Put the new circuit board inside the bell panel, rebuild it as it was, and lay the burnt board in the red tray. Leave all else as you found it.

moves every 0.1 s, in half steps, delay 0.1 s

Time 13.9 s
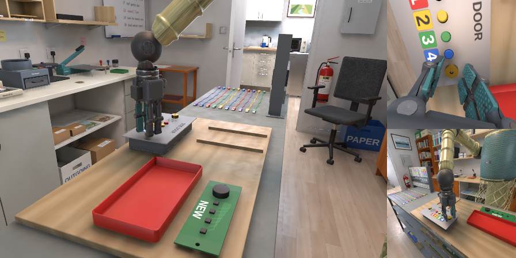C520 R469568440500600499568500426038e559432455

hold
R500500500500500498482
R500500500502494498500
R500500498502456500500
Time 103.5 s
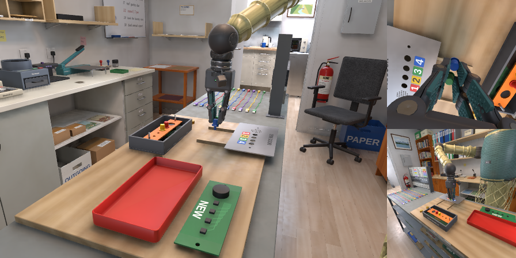C520 R524561452499600500406499533015e610450513

R606508500
R598516500
R584526500
R555538502
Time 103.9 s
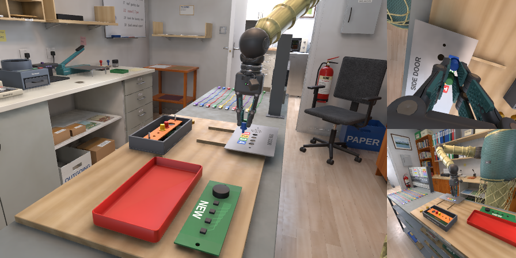C520 R546564452499600500406499533015e626449520

R525542501
R506528499
hold
hold
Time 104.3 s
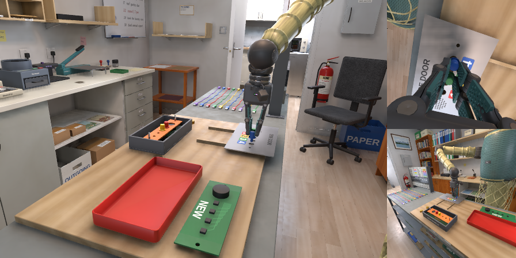C520 R551571453500600500406500533015e629452522

hold
hold
R498514500e500516502
R500526500
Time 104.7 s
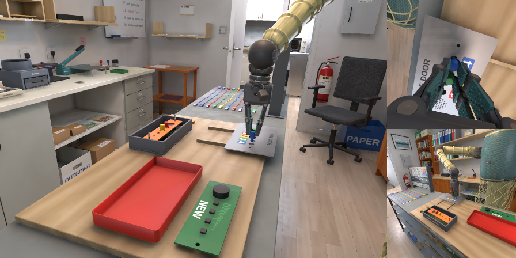C520 R551571453500600500406500533015e629452522

R502528502
R500518500
R500510498
hold
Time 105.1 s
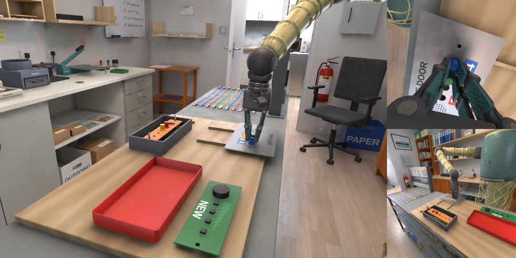C520 R551576453500600500406500533015e628456522

hold
R500500500500502500515
R500500500
hold
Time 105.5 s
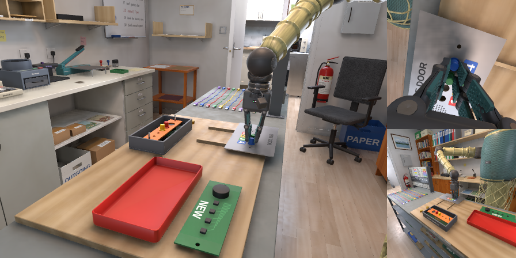C520 R551576453500600500406500534020e628457522

hold
R500496500
R500482500
R498464500
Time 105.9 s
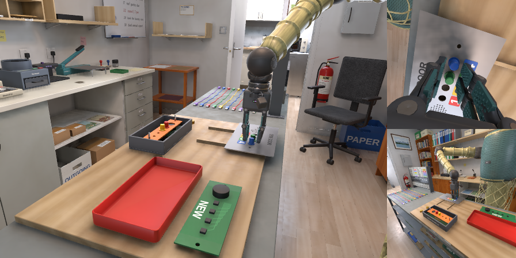C520 R551576453500600500406500534031e628456522

R492448500
R482442501
R451458507
R417480514e456496484
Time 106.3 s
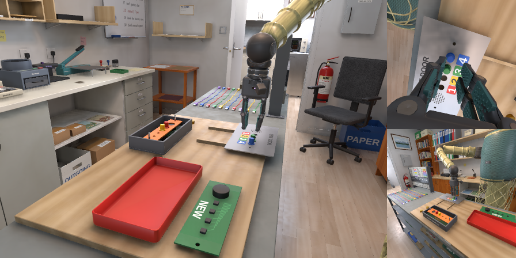C520 R548565453500600500406500534031e629450521

R399494515e441510479
R393498516
R394500518
R396500518
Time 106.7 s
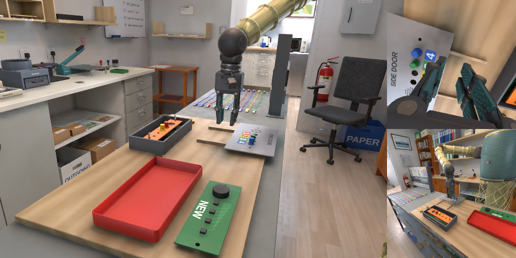C520 R527564457501600500406501534031e617451517

R396500518
R394500518
R392500519500500502500
R394500518
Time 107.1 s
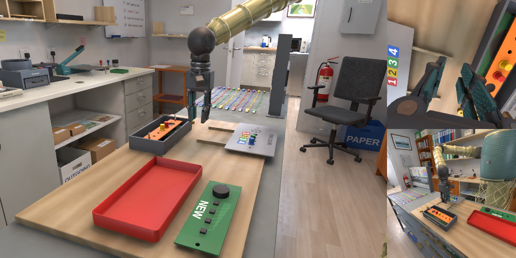C520 R504564461501600500406501534031e603454510

R397500518
R405500516
R425502512
R447500508500500502500
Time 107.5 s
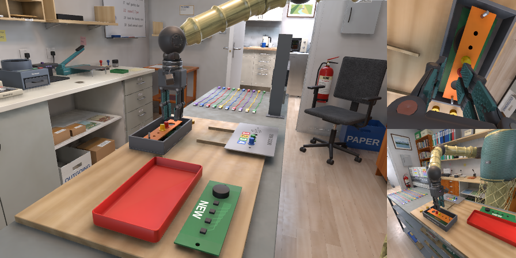C520 R483564465501600499406501534031e589459500

R474500505
hold
hold
hold
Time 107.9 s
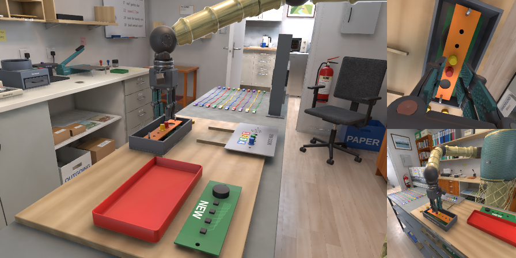C520 R478564466500600499406501534031e585462497

R500516500502498500500
R502532500
R502538498
R500530498
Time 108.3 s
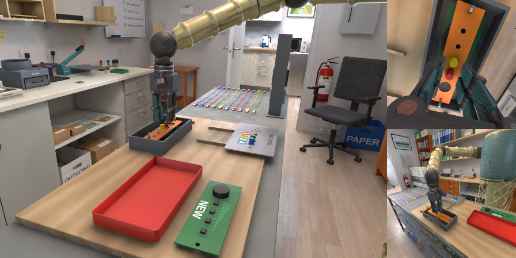C520 R478568466501600500406501533031e584463496

R502518498
R502506500
hold
hold
R500500500500500500483
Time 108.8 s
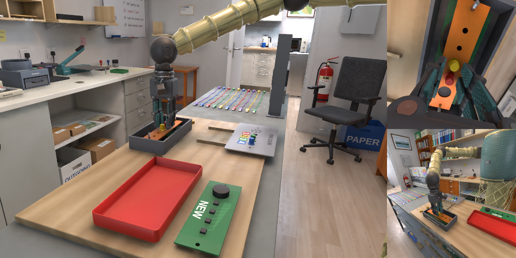C520 R478572465501600500406501533031e584466496

hold
R498498500
hold
R500500500500500500497
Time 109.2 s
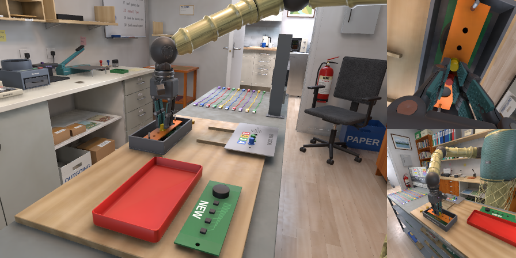C520 R478572466501600500406501533015e583466496

hold
hold
hold
R500486500
R500474500
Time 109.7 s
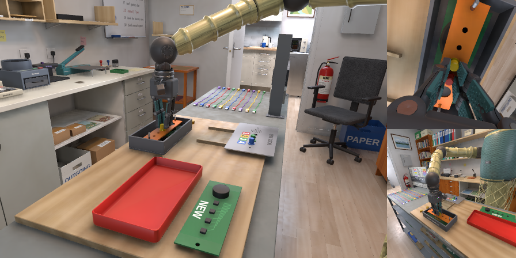C520 R478572466501600500406501533015e584466496

R500468500
R502468498
R504460499
R512454500500500502500
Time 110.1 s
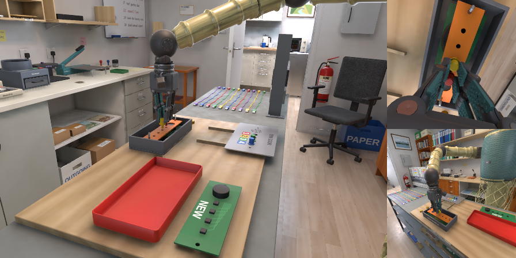C520 R478566466500600500406500533015e584462497

R539470501
R569490501
R592502503e566484548
R604504503e573490551
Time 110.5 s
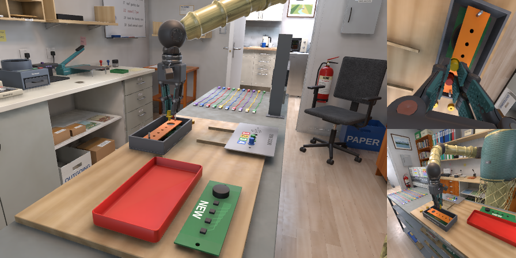C520 R486559466499600500406499533015e592456502

R608506502e576488549
R608506502e578484544
R608506500
R610506501
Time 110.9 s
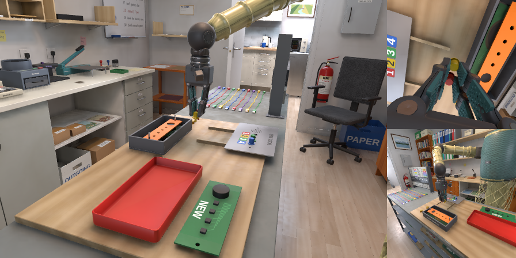C520 R509560466499600500406499533015e608453512

R608506502
R608506502
R608506502
R606506502
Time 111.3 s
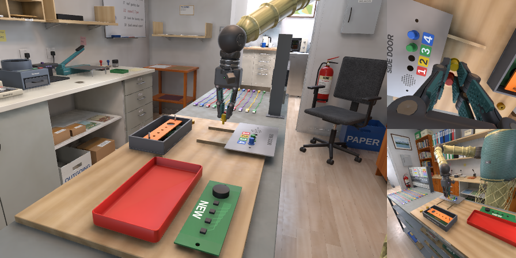C520 R532562466499600500406499533015e626450520

R598516502e578508524
R584528500
R553540500
R522542500
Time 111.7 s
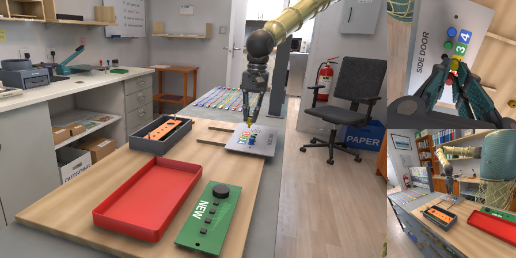C520 R553565467499600500406499533015e642451525

R506530499
hold
hold
hold
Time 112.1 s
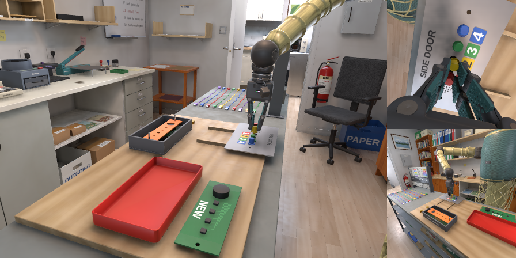C520 R556571467500600500406500533015e643454526

hold
hold
R498498498
R498498498
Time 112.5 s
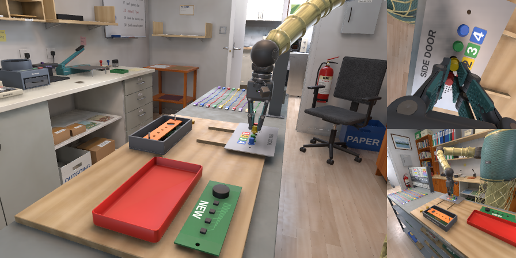C520 R556571467500600500406500533015e643454526

hold
hold
hold
R500514500
R502526500
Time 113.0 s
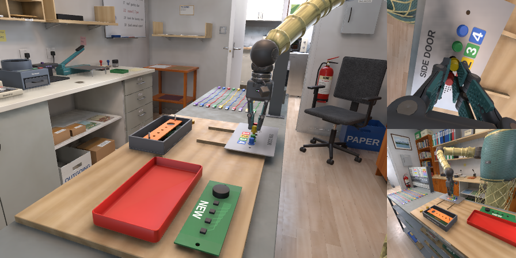C520 R556571467500600500406500533015e642453525

R502526498
R500518498
R500510498
hold
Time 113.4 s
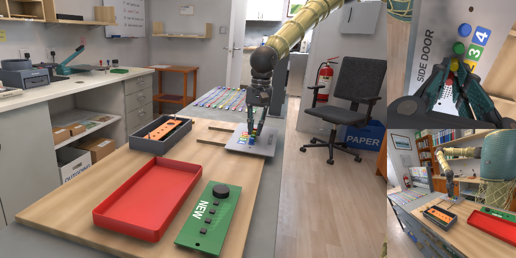C520 R556576467500600500406500533015e641456525

hold
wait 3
R502498500
hold
hold
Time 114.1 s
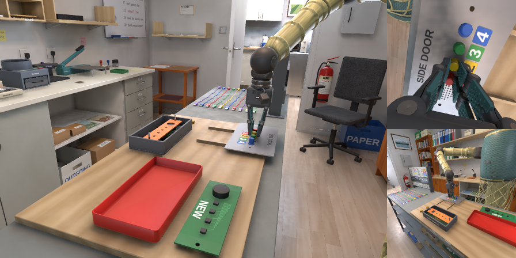C520 R556576467500600500406500533015e641456525

R500500500
hold
R500500500500500500540
R500500500500500500540
R500500498500500500540
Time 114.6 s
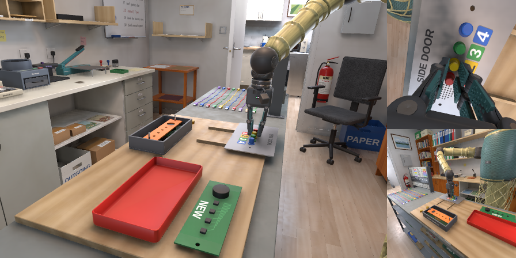C520 R557576467500600500406500533030e641456525

R500500498500500500525
hold
hold
R500490500
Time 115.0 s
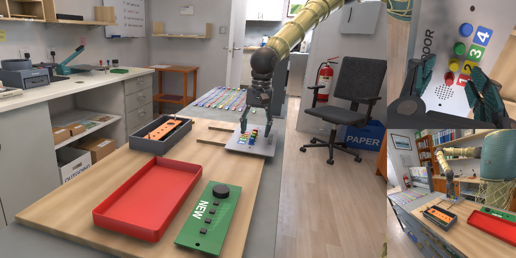C520 R557576467499600500406500533066e641456525

R500474500
R496456499
R491442498e512474500
R468448494
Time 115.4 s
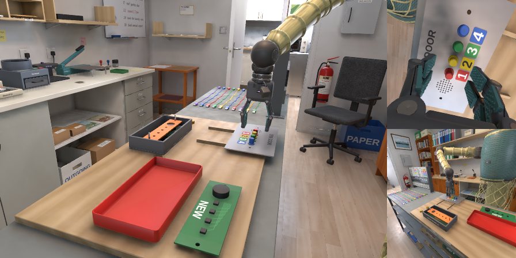C520 R556570467499600500406499533066e642453525

R437468490
R412488486
R399496483
R397498481
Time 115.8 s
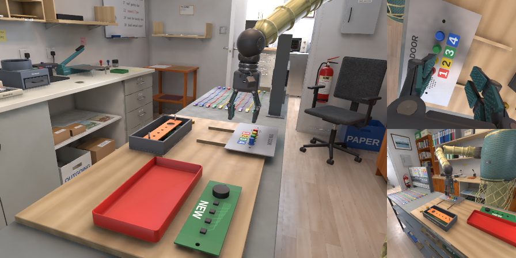C520 R542564465500600500406500533066e634450523

R397498483
R395500485500500500500e418518467
R395500483
R395502483
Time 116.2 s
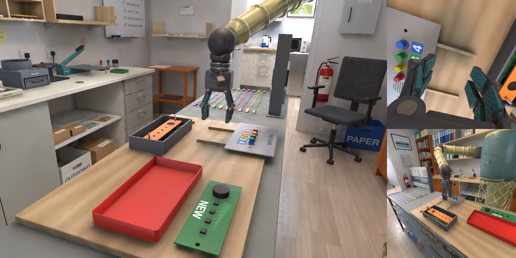C520 R519564461501600500406501533066e615452516

R395500483
R397500483
R397498483
R397500485
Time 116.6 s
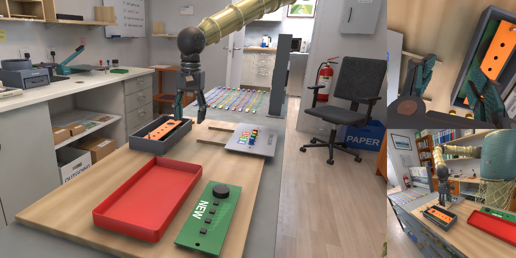C520 R497563457501600499406501533066e597456506

R402500486500500502500
R416500487
R439500491
R465500497
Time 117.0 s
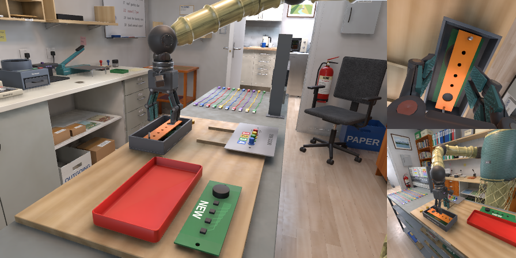C520 R477564454501600499406501533066e582461495

R486498501
R498500500
hold
hold
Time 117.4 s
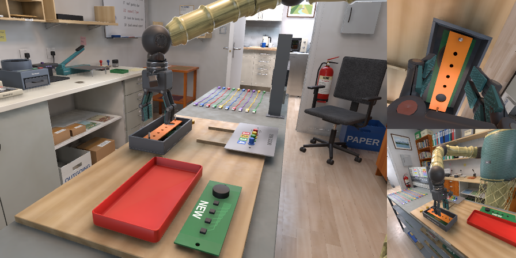C520 R474564454500600499406501533066e579462492

R500514500
R500528500
R500540500
R500544500
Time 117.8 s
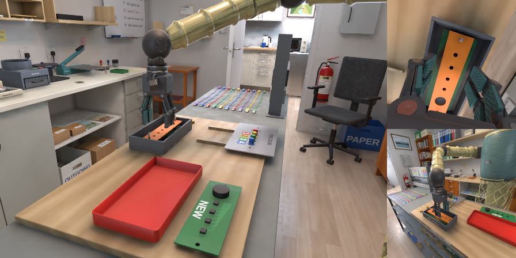C520 R474568454500600499406500533066e579464492

R502540500
R500528502
R500516500
hold
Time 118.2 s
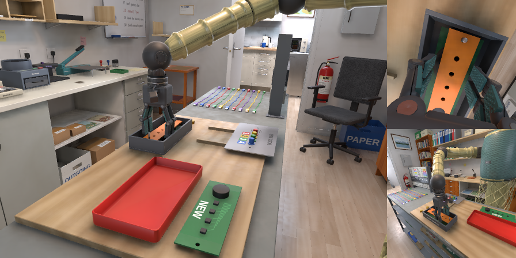C520 R474575455500600500406501533066e578469491

hold
hold
R500498500500500500480
R500500500
hold
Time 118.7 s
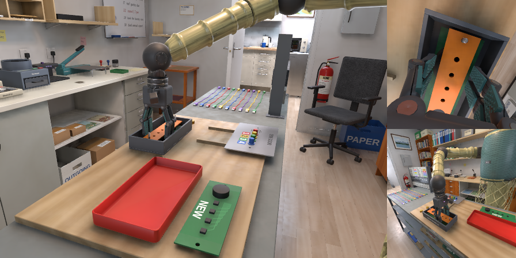C520 R474576454500600500406500533060e578469490

R500500500500500500495
hold
R500500500500500500495
hold
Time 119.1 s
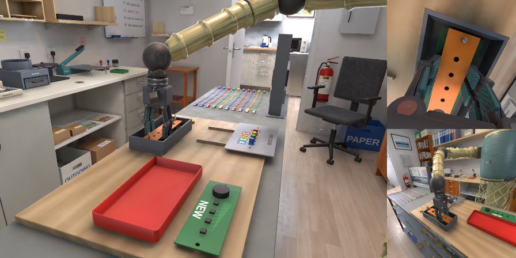C520 R474576454500600500406500533049e578469490

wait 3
R500486500
R500470500
R500460500
R500460500
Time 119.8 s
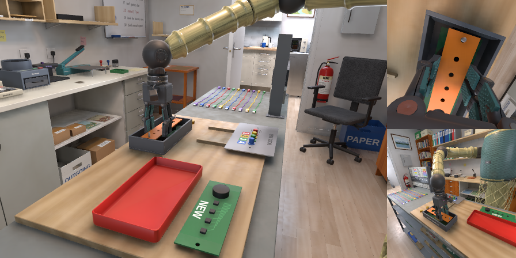C520 R474573455500600499406500534049e578467491

R500460500
R504460501
R521472504
R543486510
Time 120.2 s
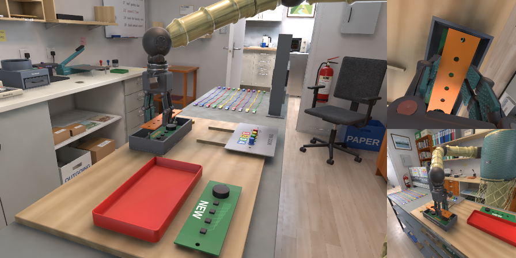C520 R474564455500600500406500533049e580462492

R563498521
R576504524
R582506525
R582506525
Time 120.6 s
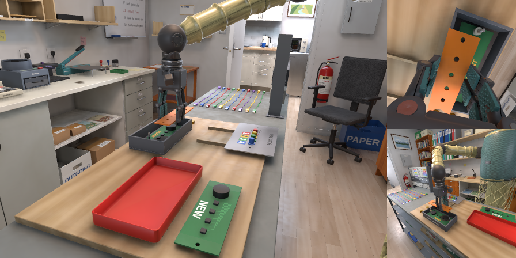C520 R487563458500600500406500533049e589458500

R582506525
R582508525
R580508523e564498539
R578512524
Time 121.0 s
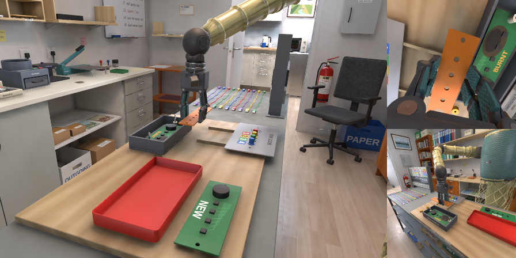C520 R505564464500600500406500533049e603455510

R563530519
R543546512
R522552506
R506544501
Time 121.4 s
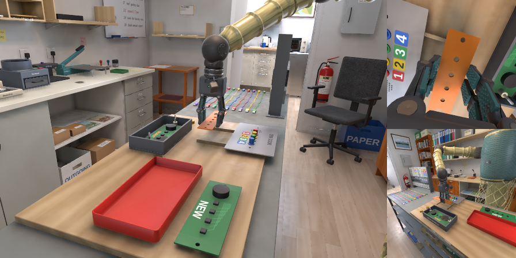C520 R518571468500600499406500533049e613457516

R500526498
hold
hold
R500498500
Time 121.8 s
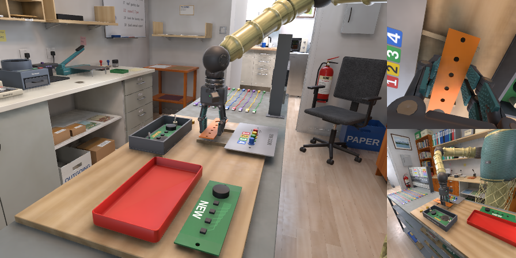C520 R519577468500600499406500533049e612460515

R500500500
R500506500
R500514500500502500500
R500516500
R500514498
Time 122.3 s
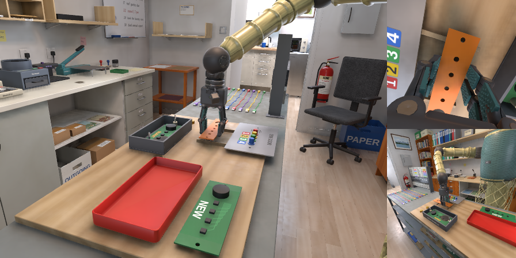C520 R519578468500600499406500534049e612461515

hold
R502502500
hold
hold
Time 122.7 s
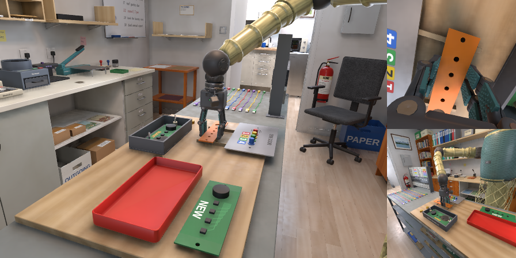C520 R519580468500600499406500534049e612462515

R500500498500500500513
hold
hold
hold
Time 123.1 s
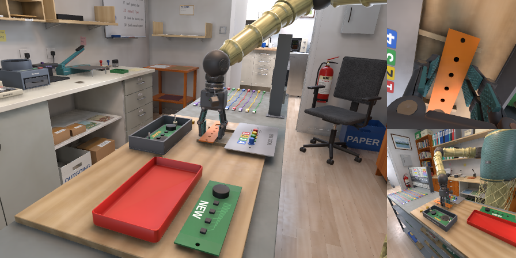C520 R519580468500600499406500534063e612462515

R500496500
R500482500
R500462500
R496440501
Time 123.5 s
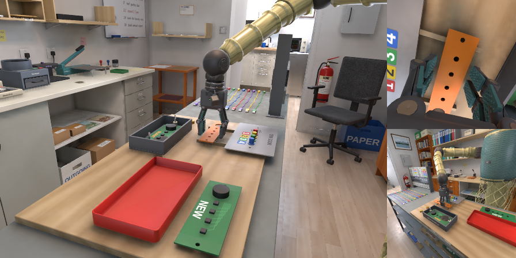C520 R519579468500600499406500534063e612461515

R488426502
R461440509
R430466517e466498482
R407488524e441516470
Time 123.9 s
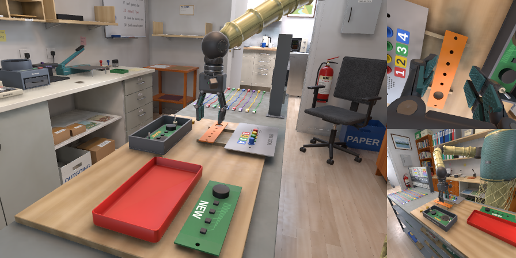C520 R516565469500600499406500534063e613454515

R397498528502500500500e436520465
R397498528e434526462
R405500526e438526461
R425500522
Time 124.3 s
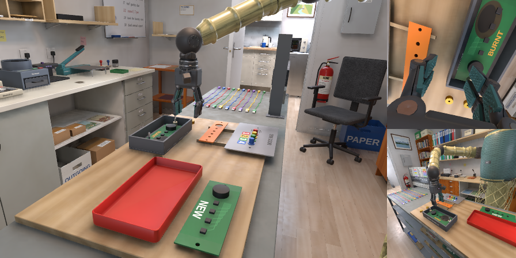C520 R495564475501600500406501534063e600459508

R446500514
R473500507
R492500501
hold
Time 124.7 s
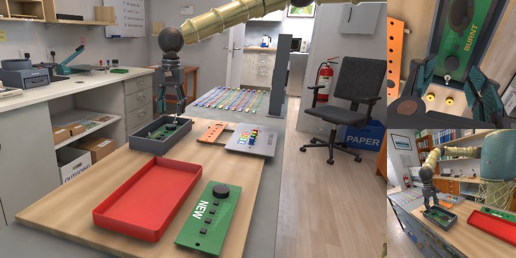C520 R482564478501600500406501534063e591462502

hold
R500516500500500500490
R502532498
R502548498500498500500
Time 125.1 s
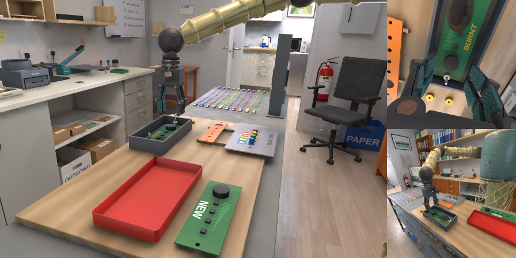C520 R482565479500600500406500534062e591463502

R502550498
R502546500
R500532500
R500518500
